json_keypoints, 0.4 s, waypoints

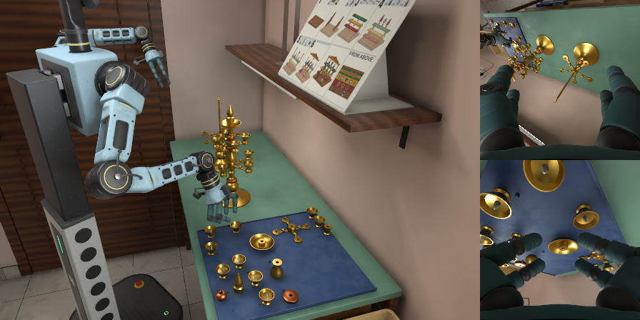R 252 -446 89, 16 -40 -90, 93 36 0, 36, tips 19 -26 111, 19 26 111, -19 26 111, -19 -26 111. L 460 200 420, -2 -59 -81, 56 66 -50, 112, tips 19 66 131, 19 -66 131, -19 -66 131, -19 66 131. Base. Camera -369 -1130 782, 63 63 -45, 71 -71 -1
{"right": {"points": [232.8, -398.0, 197.6, 225.5, -455.8, 88.9, 278.1, -435.3, 89.2], "thumb": [18.6, -26.4, 110.7], "index": [18.6, 26.3, 110.8], "middle": [-18.6, 26.0, 110.5], "ring": [-18.6, -26.4, 110.7]}, "left": {"points": [462.2, 271.0, 517.0, 497.1, 243.8, 387.5, 423.5, 156.4, 452.9], "thumb": [18.6, 66.1, 131.0], "index": [18.6, -66.1, 131.0], "middle": [-18.6, -66.1, 131.0], "ring": [-18.6, 66.1, 131.0]}, "base": [0.0, 0.0, 0.000]}

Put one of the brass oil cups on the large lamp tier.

{"right": {"points": [233.7, -524.2, 225.1, 199.4, -572.4, 117.0, 255.7, -579.3, 117.0], "thumb": [18.6, -26.0, 111.1], "index": [18.6, 26.6, 110.9], "middle": [-18.6, 26.4, 110.3], "ring": [-18.6, -26.8, 110.8]}, "left": {"points": [461.9, 270.8, 517.3, 496.9, 243.8, 387.7, 423.3, 156.2, 453.1]}, "base": [-0.1, -0.1, 0.000]}
